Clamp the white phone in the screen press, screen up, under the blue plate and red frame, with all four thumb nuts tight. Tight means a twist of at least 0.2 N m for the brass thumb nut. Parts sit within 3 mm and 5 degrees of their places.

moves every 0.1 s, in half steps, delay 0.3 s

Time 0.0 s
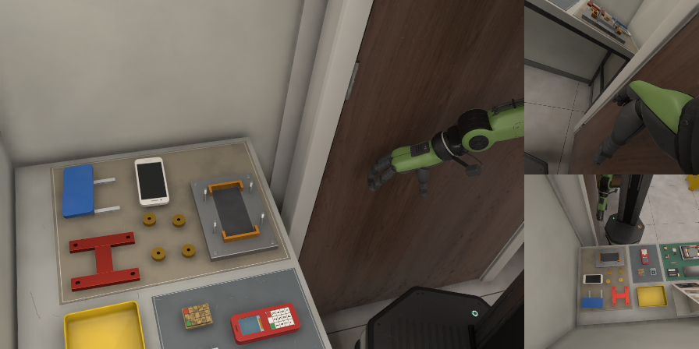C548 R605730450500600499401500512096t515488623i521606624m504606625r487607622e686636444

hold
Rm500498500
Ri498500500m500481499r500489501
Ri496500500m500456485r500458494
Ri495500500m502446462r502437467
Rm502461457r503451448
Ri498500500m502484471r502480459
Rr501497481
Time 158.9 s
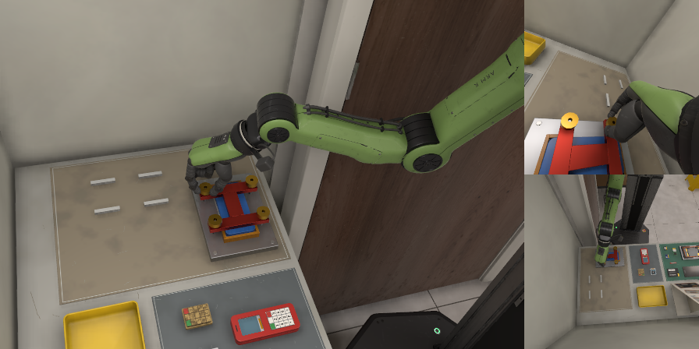C548 R497706420494599490402496520006t513531623i517561625m507544565r490541557e596672429

hold
Rt498518492r500501499
Rt498514495i502482493
Rt499505499i500494498
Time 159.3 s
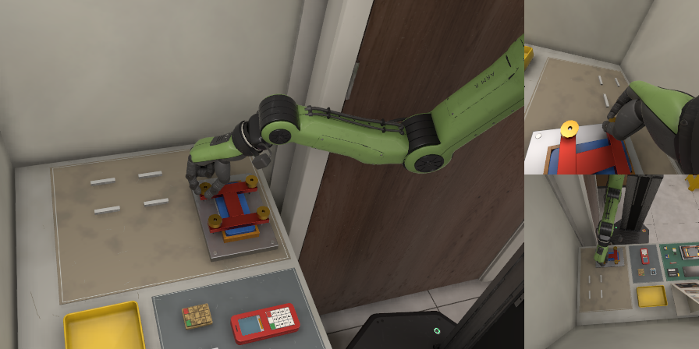C548 R496706420491598484404496529000t520537622i517558624m507545563r490542556e597673430

Rt500499500i500501500r500499501
Rt500498500i500501500
R506502513t499497499i500502499
Rt498497500i499501499
Rt495492501i499505499m500499505r500499504
R500500500502498499500t493491501i498506499m500500506r500499505
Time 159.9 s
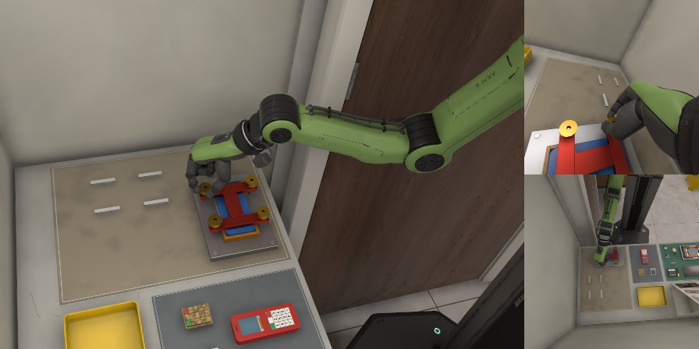C548 R497706421491598484404496529004t521534623i518562626m507545563r490542556e597673430

Rt493491501i498506500m500500506r500498506
R499498498t497496501i499502501m499500506r500499505
Rt500500501r500500504
R500498500499502498500
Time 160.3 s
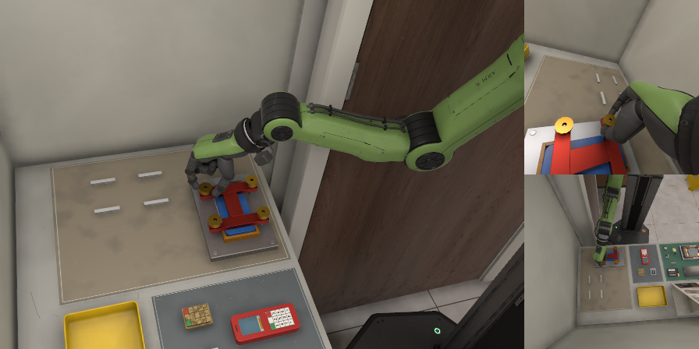C548 R497706422492599485404497529018t517524624i516570625m507544568r490541561e597673431

R500498500501500497500m500500502
R498496496517476494500
R497494495537450493500
R498494492547436495500
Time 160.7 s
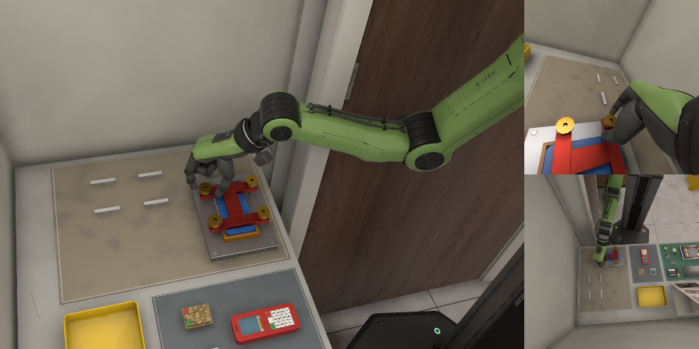C548 R497706422492599485404497529020t515522625i515572626m506544573r490540565e597673430

R501498493547434501500
R504500491546434508500
R505502493543440510500i500499500
R504504494529462508500
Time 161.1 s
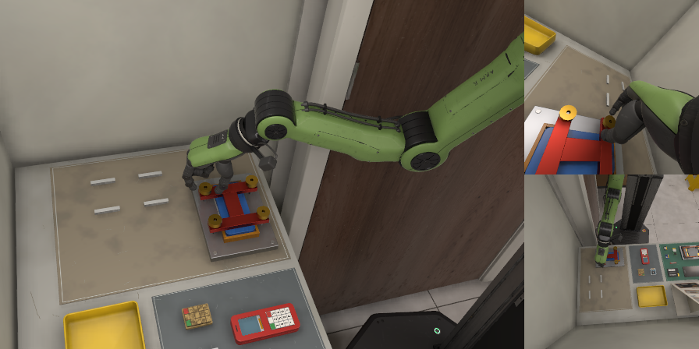C548 R497705422497600509400498494020t516522625i515571626m506543574r490541566e594671428

R501506497t500506500i500495500
R500504500500500500500i500494500
Rt500506500i500494500
R498502501498504501500t500506500i500493500
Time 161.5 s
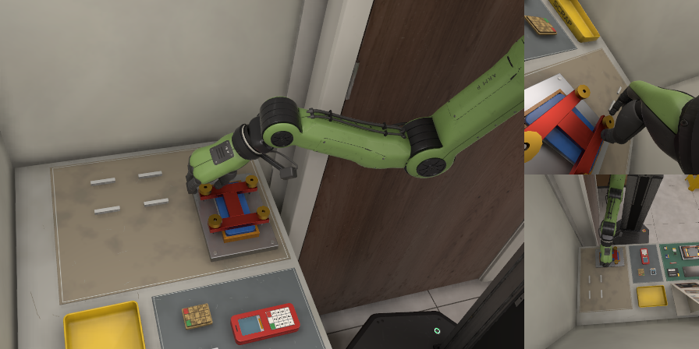C548 R497705421485594530408498460020t516522625i515571626m506543574r490541566e597673426

R499502503496504502500t500506499i500498499
R501504502496504502500t501507498i501493498
R499504503496506500500t502517494i503483494m500500497r500500498
R497502504485520496500t503526490i504473489r500500497
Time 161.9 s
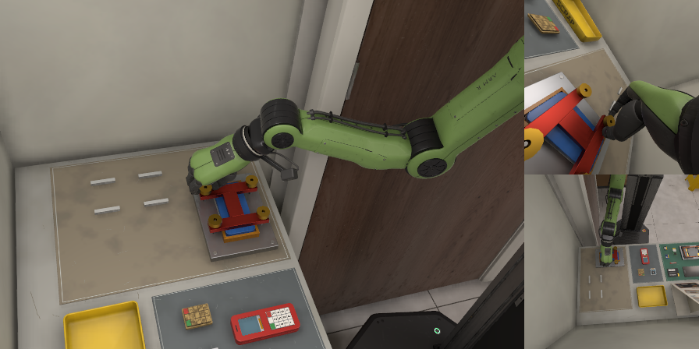C548 R497705421485594530408497461011t515528625i515565626m506544574r490541566e597673426

R496500506474534493500t504528489i504471488m500500497r500500497
R496500506470542493500m500500497r500500497
R498500510469544495500t508528489m500500497r500500497
R500500509468544498500m500500497
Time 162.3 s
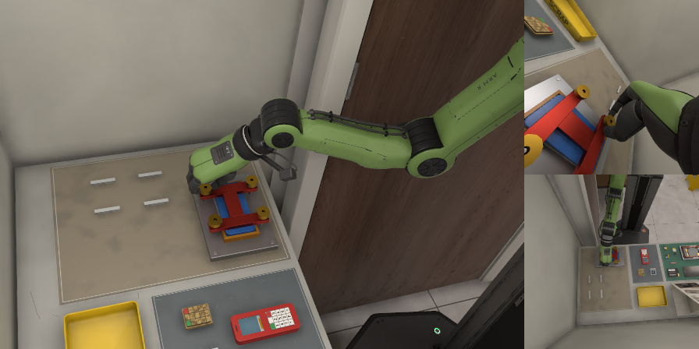C548 R497706421489597523404496471008t512530624i515564625m506544572r490541563e596672427

R501500506469544500500t510528489m500500497r500501497
R502502508468544503500
R503502510467544505500t511528489m500500497r500501497
R505502511468544507500
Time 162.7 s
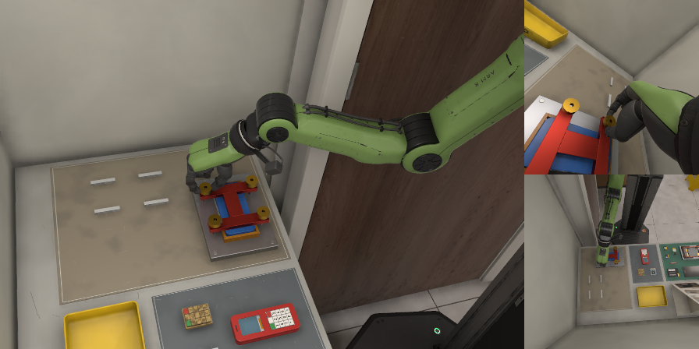C548 R497706422496600503400496502008t510531624i520563625m506544568r490541560e595672429

R505502511469540509500t508526490i500473488m500500497r500501498
R504502509481524507500
R503502510493510504500
Rt511525490m500501499r500501500
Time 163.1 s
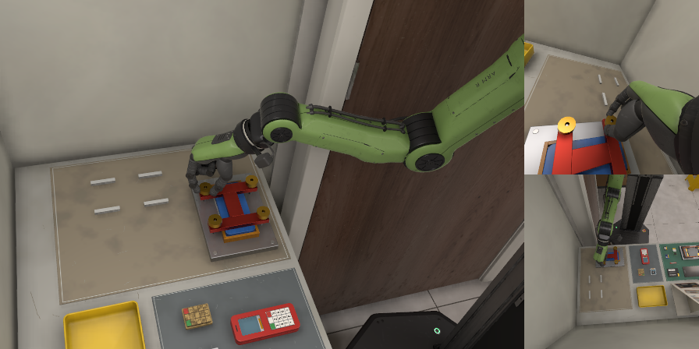C548 R497706421491598484405496530006t514532624i520562625m506544565r490542557e598673431

hold
Rt509520493i501477491
R503500510499502498500t502507498i499493498
R501498506502500495500t499499500i499501500m500499501r500499500
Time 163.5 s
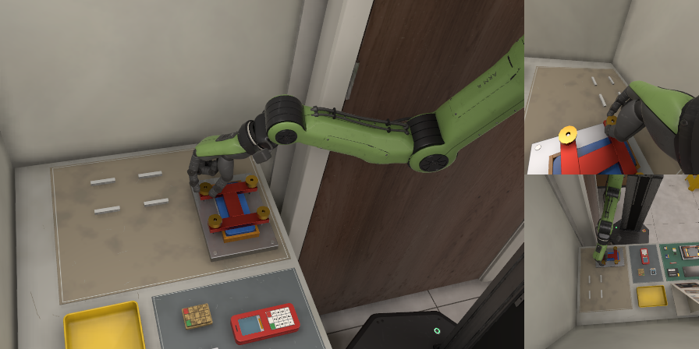C548 R497706421485596476409496541006t513532623i519563626m506544563r490543556e599674431

R498496501520476490500t498498500i499502500
R497494499540450487500t499497500i499502500
R497494495550434489500t499497500i500502500
R498496492551430495500t501493500i499505499m500499505r500499504
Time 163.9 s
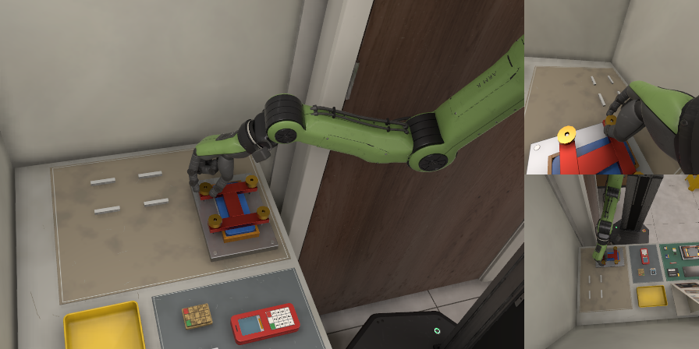C548 R497706421487596476409498541008t514531624i520565626m506545563r490543556e599673431

R502498490549430500500i498505499m500500506r500498506
R504500489548432507500i497502499m500500506r500498506
R504502491549434514500t501499501i496500500m500500506r500499506
R505504493547440519500i497499500m500500505r500500505
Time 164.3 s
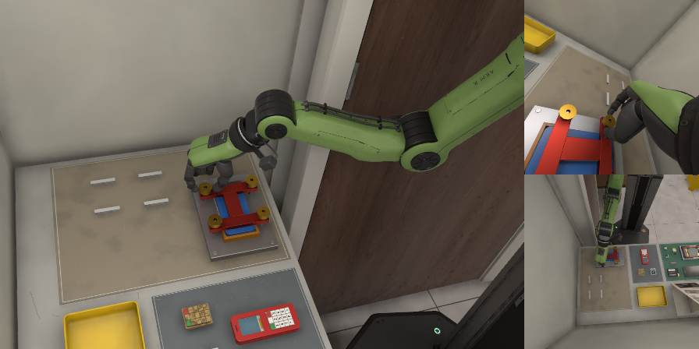C548 R497705422498600505400498499014t513526624i519569626m506543565r490542557e594671429

R504506496531462514500t501506499i499497499r500500502
Rt501504500i500497500r500500501
R500502500500500500500t500505500i500496500
hold
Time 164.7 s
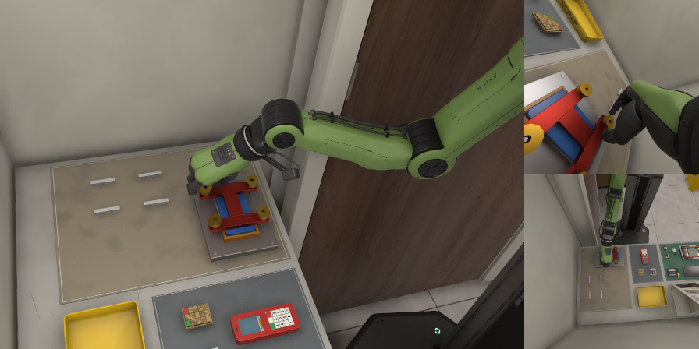C548 R497705421477590537414498450019t514523625i515571625m506543573r490540566e600674426

R498502501496504502500t500504500i500496500
R499502503495506503500t500504500i500496500
Rt500499500i500496500
R498502501495506498500t501501500i500499500
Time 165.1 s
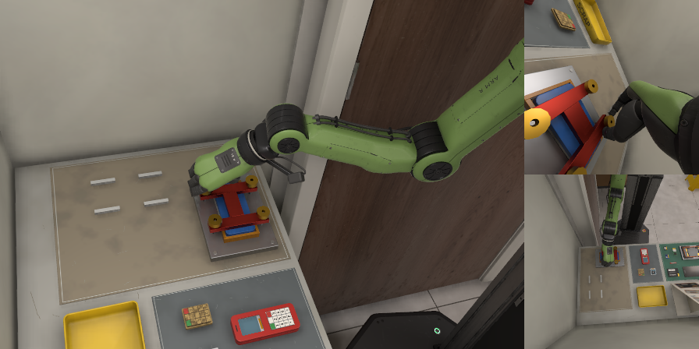C548 R497706421475589537415498448012t515528624i515568625m506543574r490540566e600674426

R496502502486518494500t501511497i501489497m500500499r500500499
R496500504474532488500t503523492i503479492m500500497r500500497
R496500506469540486500t505529489i505473489
R496500506468542489500t505524491i504477491m500500497r500500497
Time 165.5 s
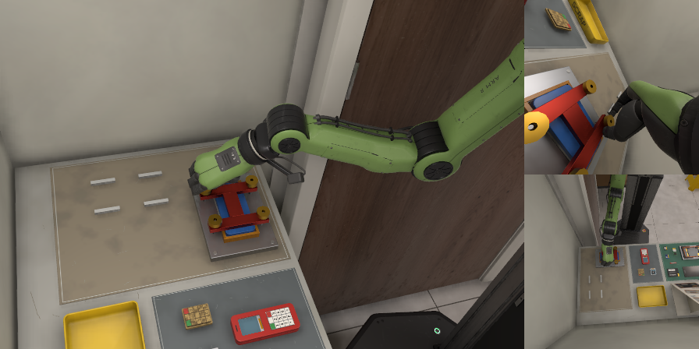C548 R497706422477591535412496453011t514529625i515565626m506543574r490540566e599674426

R497500508468544494500t506526490i504476490m500500497r500500497
R500500509467544496500t508527489i504475490m500500497
R501500511468546498500t510527489m500500497r500500497
R503500510467546501500m500500497
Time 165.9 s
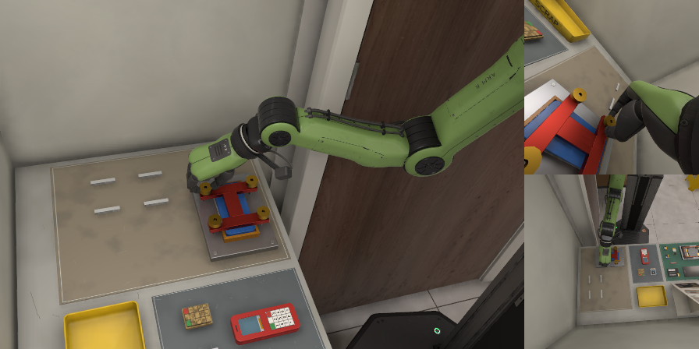C548 R497706422491598520403496476008t511531624i515563625m506543571r490540563e596672427

R504500509468544503500t511527490m500500497r500501497
R504502509470540506500
R504502507480526505500t513526490m500501497r500501498
hold
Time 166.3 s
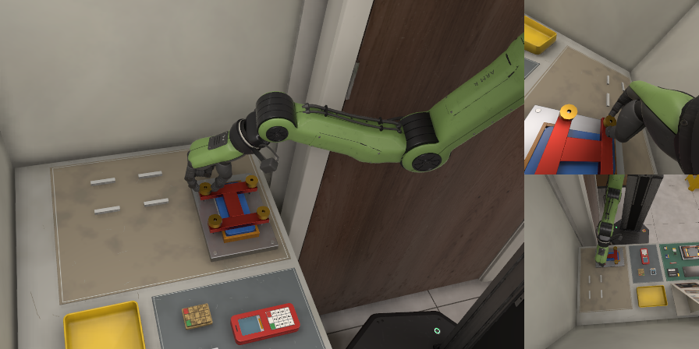C548 R497706422496600498401496509007t510531623i516563625m506544567r490540559e595672429

hold
Rt515526490r500502499
hold
R502500504499502498500t510520493i502481493r500501500
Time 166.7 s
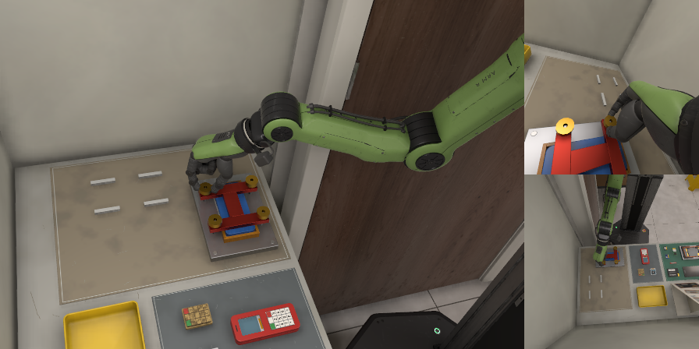C548 R497706422491598485404496529007t508532623i517564625m506544563r490541557e597673431

R501500502498504496500t503507498i500493498r500499500
R500500500502500495500t499499500i500501500r500498501
R500496496519476493500t499498500i500502500
R498494492537450493500t500497500i500502500
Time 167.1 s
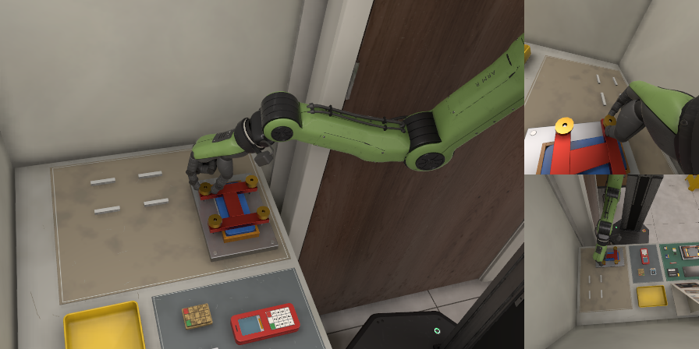C548 R497706422491599485404496529008t512531624i517564625m506545563r490543556e597673431

R498496492545436496500t500496500i500503500
R500498491547434501500t502494501i499505500m500499505r500499504
R503498492546434508500t503495501i499503500m500498507r500499505
R504500491544440512500t503497501i499500500m500499507r500499506
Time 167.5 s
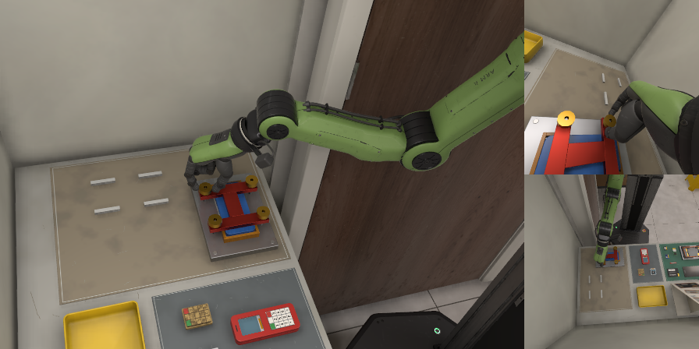C548 R497705422497600497401498512012t510529623i517567626m506545563r490541557e595672429

R504504494529462508500t502499500m500500506r500500505
R501506497t502506500i499496500m500501505r500500504
R498504501500500500500i500495500
R498500501497504499500t501505500i500494500
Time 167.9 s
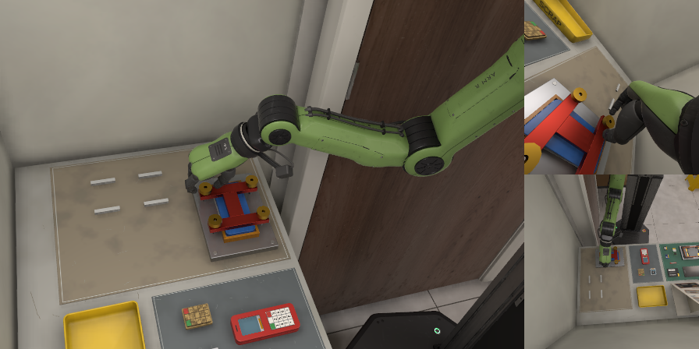C548 R497705421487595527406498465018t513523624i516571626m506543570r490540562e596673427

R499500503496504502500t500505500i500494500
R499502503496504502500t501504499i501494499
R499502503496504502500t501515495i502485495m500500497r500500498
R499502503496506500500t503525491i504475490r500500497
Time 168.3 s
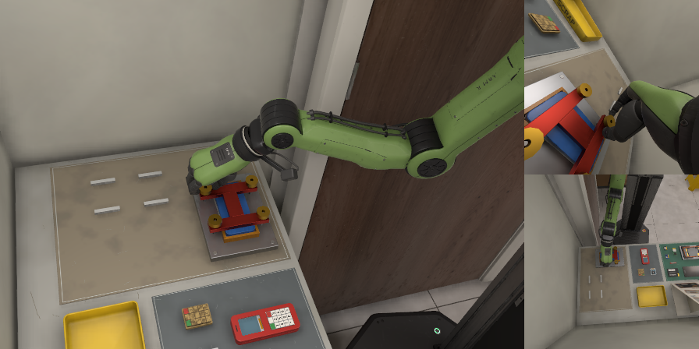C548 R497706421485594530408498460012t515528625i515567626m507544574r490540566e597673426

R500502504485518496500t503528489i504473488m500500497r500500497
R498500505474534493500t503528489i505473488m500500497r500500497
R499502503470542493500t502525491i499475490m500500497r500500497
R496500506469544495500t505527490i494476489m500500497r500500497
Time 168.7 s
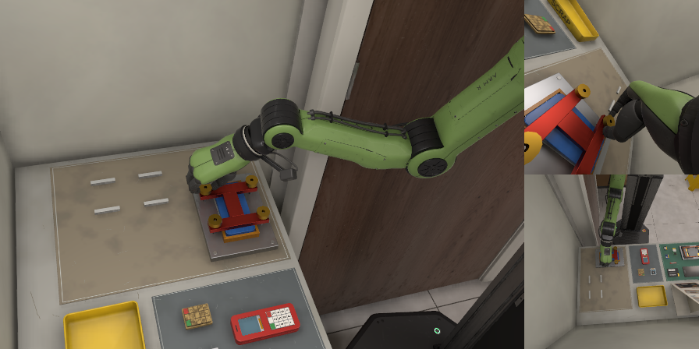C548 R497706422486595527406496465009t515530624i516564625m507544572r490540563e597673427

R495498513468544498500t508526490m500500497r500501497
R497498521469546500500t510526490i503477490m500500497r500501497
R501500524469546504500t512527490m500500497
R504500527468546507500t508526490i504477490m500500497r500501498
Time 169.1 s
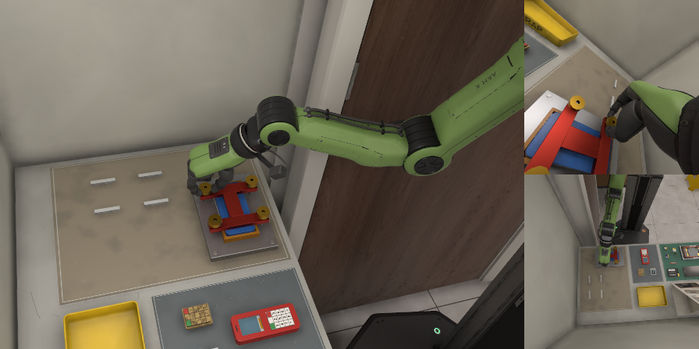C548 R497706420495599511401496490006t510532623i516561624m507544569r490540560e595672428

R507498528469546509500t501521491
R512498525470540511500t496512495i501480491m500501498r500501499
R511498521481526507500t495512495i499480491r500501499
R509498518t495513494
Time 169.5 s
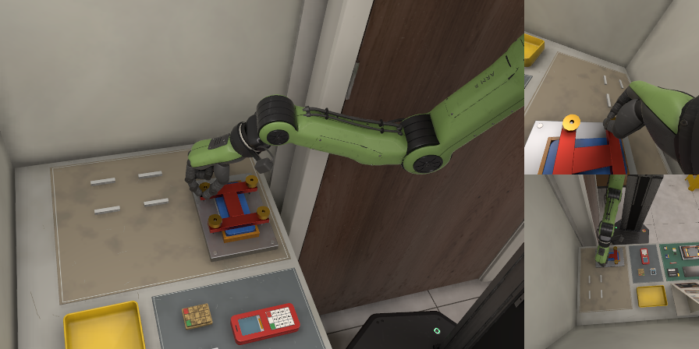C548 R496706420492599486404496526000t523546619i520555623m507544564r490542557e597673430

Rt495514494i500477489
hold
Rt496512495
R515502522t495503498i502486493m500500502r500499502
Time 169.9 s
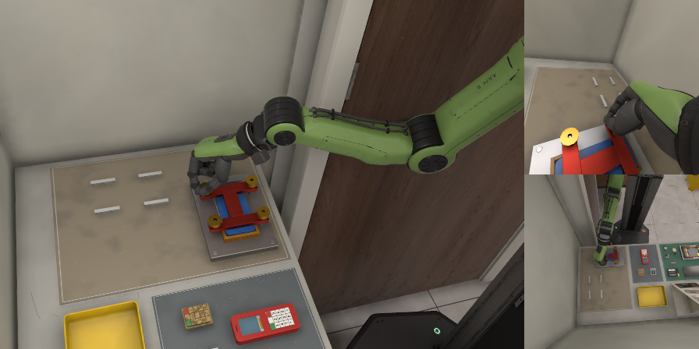C548 R496706420485596476409496541000t523547619i519556624m507545563r490543556e599674431

R515502522502502499500t494487503i500502499m500499504r500499505
Rt493476505i498514501m500499509r500496507
Rt492473505i498516501m500499505r500497507
R514506511501500497500t488472505i498513501r500500506
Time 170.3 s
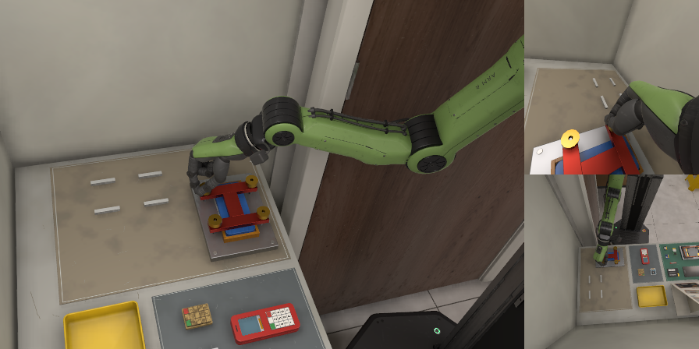C548 R496706420485596476409496541000t522548619i517556624m507545564r490542557e599674431

Rt487476503i500505500m499500502
R496504497t493491500i500500501m499500504
Rt499503500i500498500m500500502
R500500496499500498500t501505500m500500502
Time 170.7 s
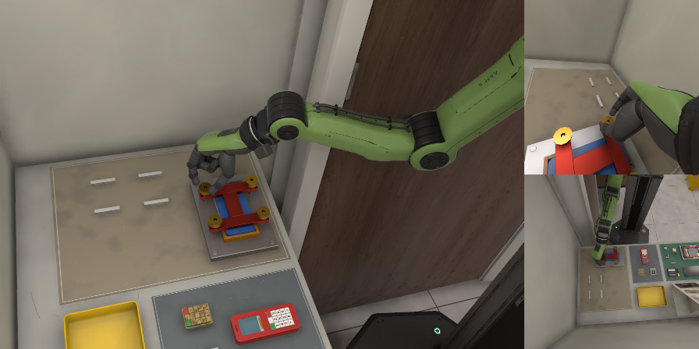C548 R498706423485596476409496542022t516521625i515572625m507543570r490540565e600674432

R498498496500498496500t502505500
R495494494518476491500
R495492494538450488500t501502500
R496494493550434489500
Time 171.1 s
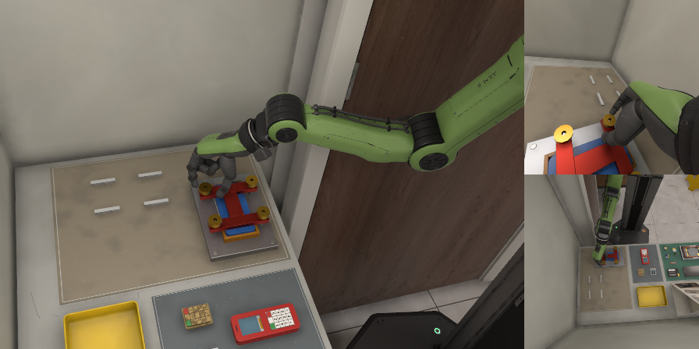C548 R498706422486596476409497541022t513520625i515571625m506543573r490541566e600674432

R499498494550432493500
R503500492549432500500
R504500491548432507500
R506502490550432515500
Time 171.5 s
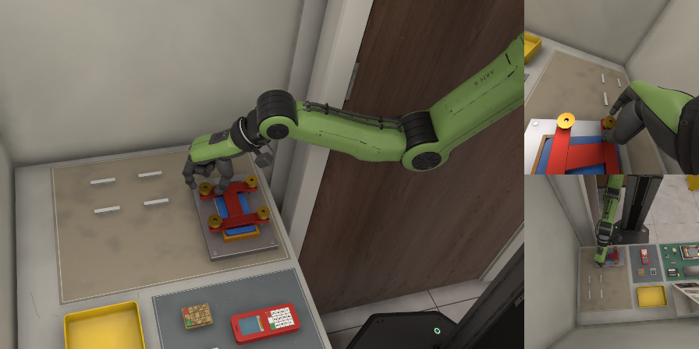C548 R497705422498600501400498506019t515523625i515571625m506543574r490541566e594671429

R507504492547438519500t500501500i500499500
R506506495530462512500
R502504499t500504500i500496500
Rt500505500i500495500
